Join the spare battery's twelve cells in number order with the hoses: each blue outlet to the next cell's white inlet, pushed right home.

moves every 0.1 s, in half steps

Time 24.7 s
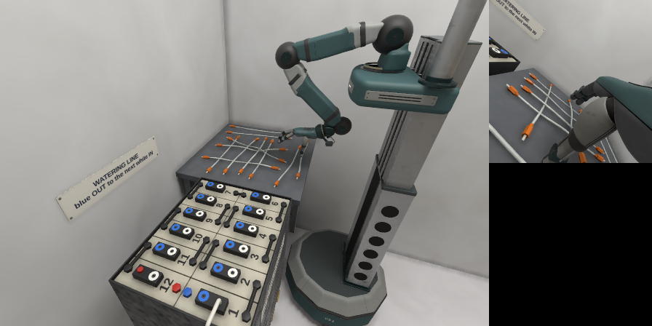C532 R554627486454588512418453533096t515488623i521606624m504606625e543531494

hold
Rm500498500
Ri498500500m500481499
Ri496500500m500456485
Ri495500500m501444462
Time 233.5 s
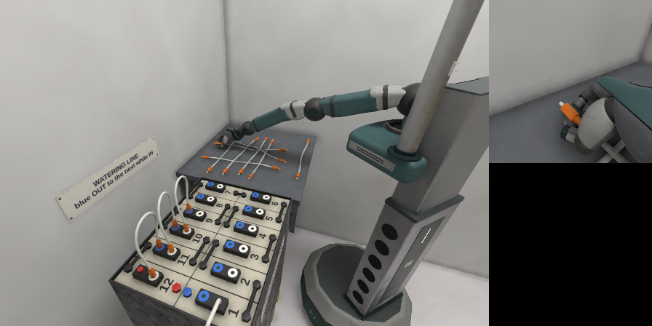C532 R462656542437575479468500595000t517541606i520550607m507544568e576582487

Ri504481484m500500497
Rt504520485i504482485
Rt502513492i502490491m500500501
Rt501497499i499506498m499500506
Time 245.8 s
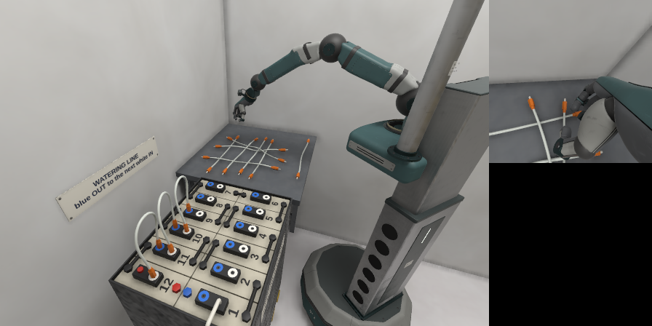C532 R490619542478593471456517588018t516523607i517570607m507543575e583525490

R439582490504518539500
R441586491503518540500
R447584492501516539500
R455578491500514534500
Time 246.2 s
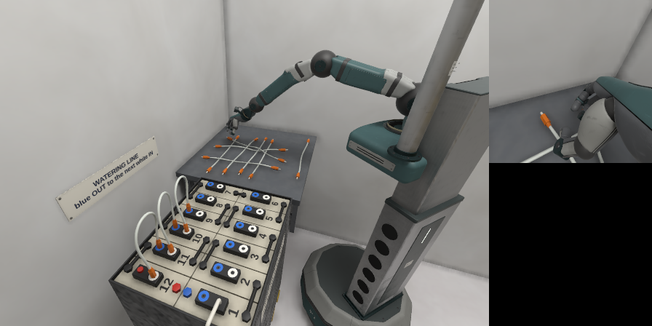C532 R478636540452584477464505593018t516523607i517570607m507543575e577540490

R467568494500512530500
R481552497499508522500
R491538500499506515500
R496518500500504509500
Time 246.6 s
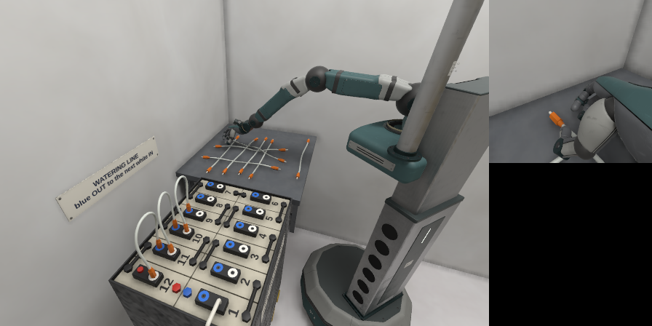C532 R472647540438575479469500595018t516523607i517570607m507543575e574552490

R500508500
hold
hold
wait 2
R503500504
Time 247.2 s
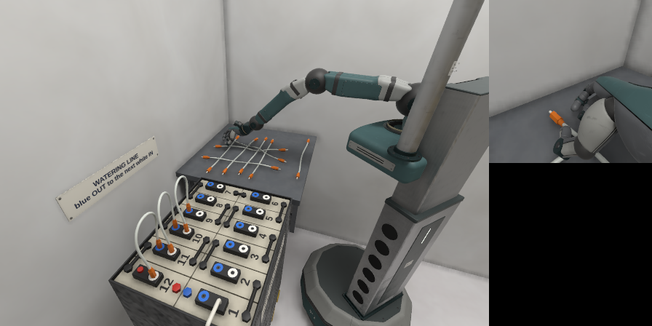C532 R472648540436574480470500595018t516523607i517570607m507543575e574553490

hold
hold
hold
R484504500
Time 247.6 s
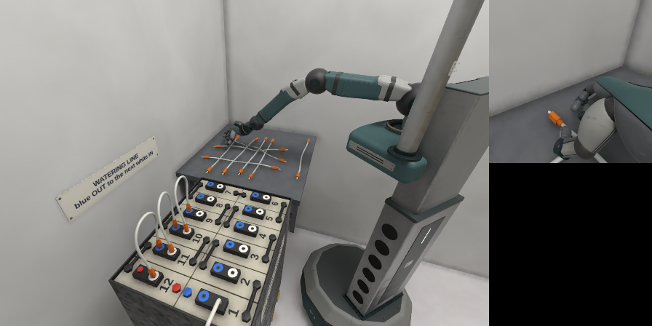C532 R472648540436574480470500595018t516523607i517570607m507543575e574554490

R466510504500498500500
R454522505
R454526505500498500500
R469530503500498500500
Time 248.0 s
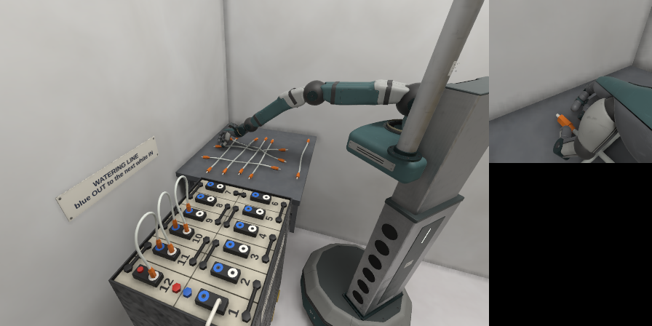C532 R464651541437574478468500595018t516523607i517570607m507543575e574567489

R482530504
R494526503
R499518502
R500508500
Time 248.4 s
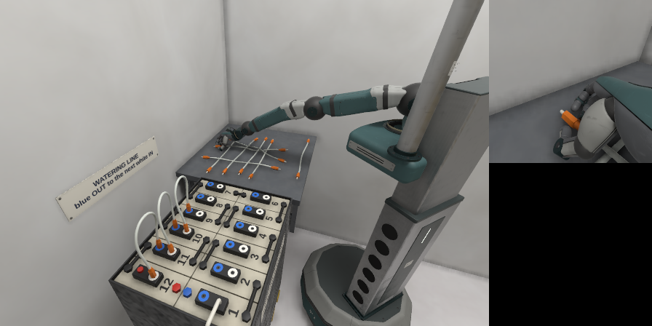C532 R462657541437575478468500595018t516523607i517570607m507543575e576581487

hold
hold
hold
Rt501505500i500496500
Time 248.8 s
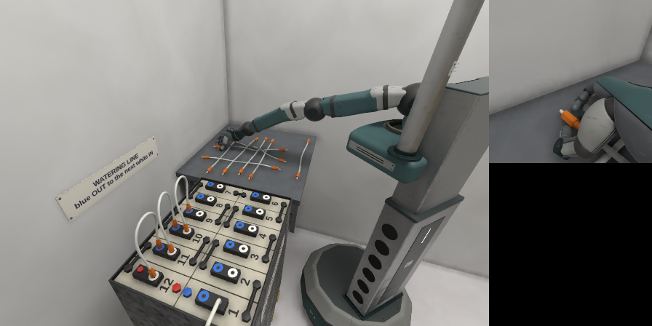C532 R462657541437574478468500595018t517524606i517570607m507543575e576582487

hold
Ri500496500
R500500500i500496501
Rt499497500i500496501
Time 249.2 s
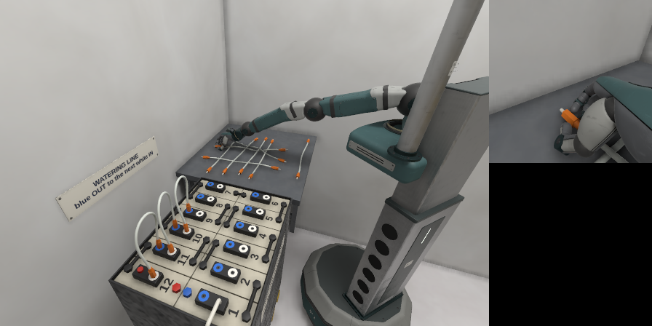C532 R462657541437574478468500595011t518528606i518564608m507543575e576582487

R502500501i500495500
Ri501495500
Ri501495500
Ri501495500
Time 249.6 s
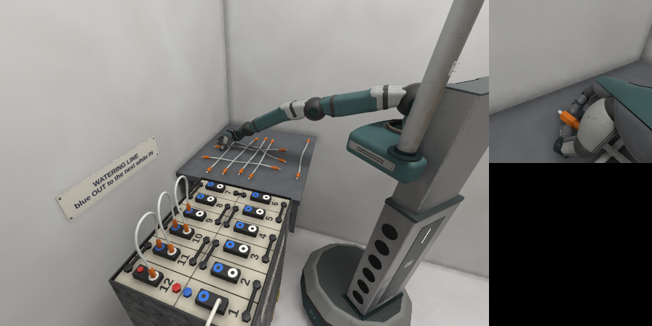C532 R462657541437574478468500595011t517525606i518559608m507543575e576581487

Ri500497500
Rt501509497i501493495m500500498
Rt502518493i503486490m500500497
Rt503525489i505481485m500500497
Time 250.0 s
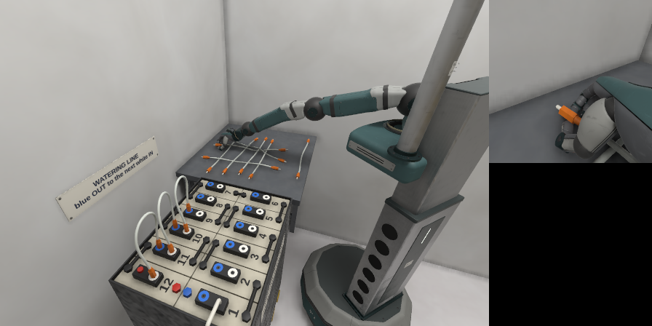C532 R462657541437574478468500595000t518535603i520549602m507543572e576581487

Rt502517492i503485491m500500497
R500496500t501512496i502490496m500500497
R500490500t499497504i499502505m499500503
R500484500t499500503
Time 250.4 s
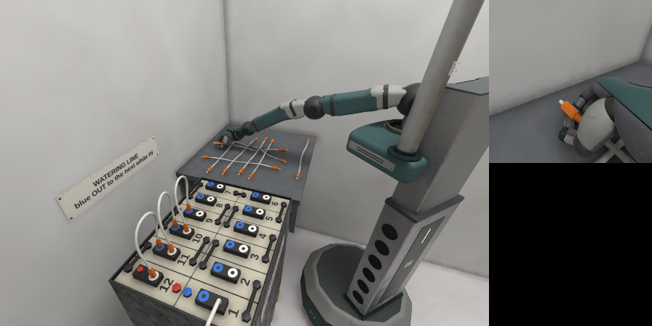C532 R462656541437574478468500595000t518537605i520549606m506543572e575580487

R500482500t499501502
R500484500t500504501
Rt500505500
Rt500505500
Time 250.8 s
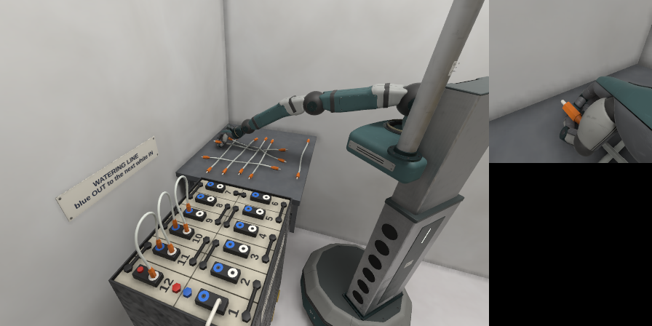C532 R462653541437574478468500595000t517540607i519552608m506543574e574575488

Rt501510494i502490494m500500499
Rt503519486i504481486m500500497
Rt505525479i506476479
Rm500500497
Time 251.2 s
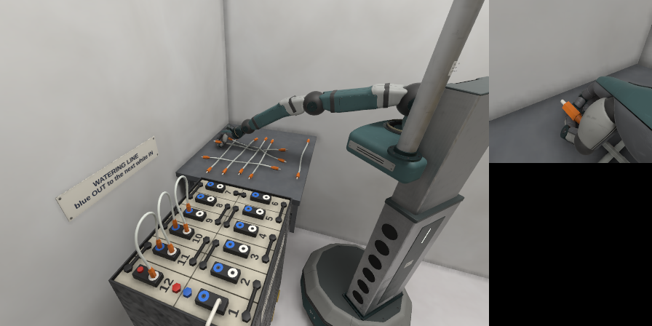C532 R462653541437574478468500595000t517541606i520550608m506543571e574575488

Rt505523482i505479482m500500497
R500504500t504519486i504483486m500500497
R500514500t503515489i503487489m500500497
R500518500t503511491i503490492m500500497
